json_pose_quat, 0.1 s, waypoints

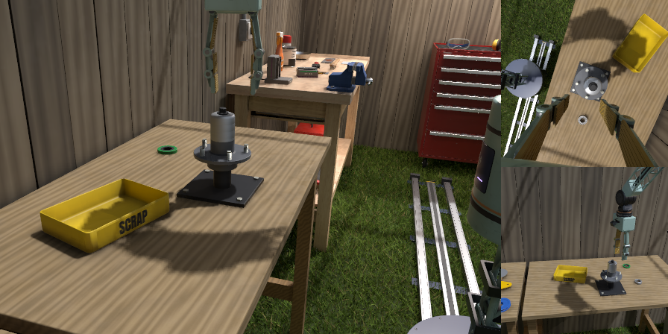R 756 216 259, -1 -2 -100, 98 17 -1, 80. Base. Camera 423 1234 460, 25 -90 -36, -96 -28 3
{"arm": {"position": [0.756, 0.216, 0.259], "rotation": [0.002, 0.642, 0.766, -0.010], "gripper": 0.080}, "base": [0.000, 0.000, 0.000]}

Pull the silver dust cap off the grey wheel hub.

{"arm": {"position": [0.765, 0.254, 0.259], "rotation": [0.001, 0.708, 0.706, 0.000], "gripper": 0.079}, "base": [0.000, -0.001, 0.000]}
